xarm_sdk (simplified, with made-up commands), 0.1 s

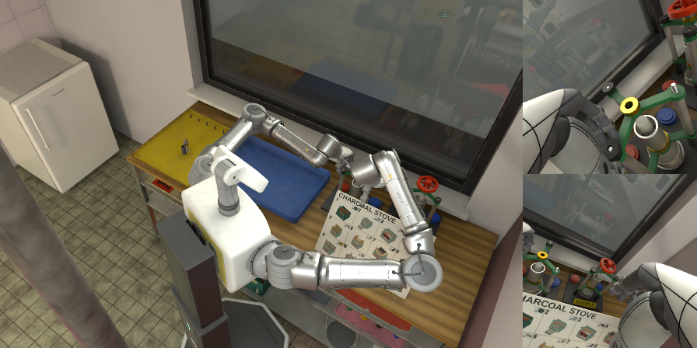R 533 -178 1254, 0 0 -100, 100 0 0, 104, tips 9 -10 133, 25 112 135, 6 113 135, -11 113 131. L 692 102 1035, -1 -1 -100, -99 -11 1, 28, tips 15 -29 134, 26 -73 135, 6 -74 135, -11 -45 61. Base. Camera -334 -732 2407, 39 55 -74, 81 -58 -1
right.set_servo_cartesian([532.9, -178.2, 1254.5, -179.9, 0.0, 90.0])
right.set_gripper_position(850)
right.move_thumb(8.8, -10.0, 133.1)
right.move_index(24.9, 112.3, 134.9)
right.move_middle(6.5, 112.7, 135.3)
right.move_ring(-11.3, 113.1, 131.3)
left.set_servo_cartesian([691.5, 101.6, 1035.4, 179.6, -0.8, -83.7])
left.set_gripper_position(228)
left.move_thumb(15.1, -29.3, 134.1)
left.move_index(25.7, -72.6, 134.8)
left.move_middle(6.4, -74.2, 134.9)
left.move_ring(-10.9, -45.4, 60.6)
base.move(0.0, 0.0, 0.0)

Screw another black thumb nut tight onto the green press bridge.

right.set_servo_cartesian([532.9, -178.4, 1254.5, -179.9, 0.0, 90.0])
right.move_thumb(8.8, -9.9, 133.1)
right.move_middle(6.5, 112.7, 135.4)
right.move_ring(-11.4, 113.0, 131.4)
left.set_servo_cartesian([691.4, 102.4, 1035.3, 180.3, 0.0, -66.0])
left.set_gripper_position(218)
left.move_thumb(15.1, -32.4, 133.7)
left.move_index(25.6, -73.8, 135.2)
left.move_middle(6.4, -74.6, 135.3)
left.move_ring(-10.9, -43.6, 71.2)
